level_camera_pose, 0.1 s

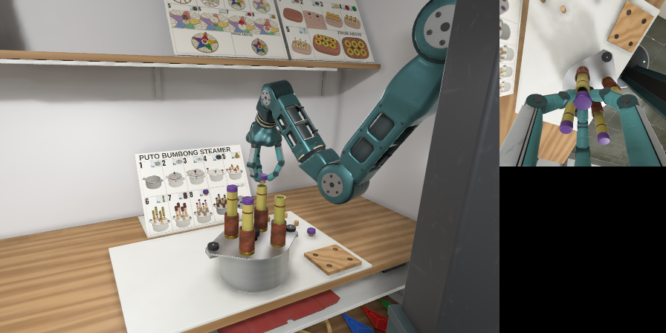R 43 294 910, -1 100 0, 35 1 -94, 24, tips 0 -20 152, 18 10 152, -17 10 151. Base. Camera 573, 1 28 96, 100 -2 0
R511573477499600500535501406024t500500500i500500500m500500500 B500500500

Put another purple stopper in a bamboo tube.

R511576477499600500535501406009t500509496i488493494m511494495
